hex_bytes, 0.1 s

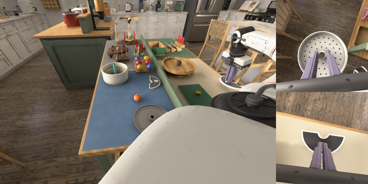R 539 382 567, 28 96 6, 20 0 -98, 5. L -429 250 19, -24 91 32, 81 0 59, 24. Base. Head -54 40. Camera 445, 0 64 77, 100 0 0

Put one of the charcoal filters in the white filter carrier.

7577F570B833801736FFF800800800800800800FFF800800800800800
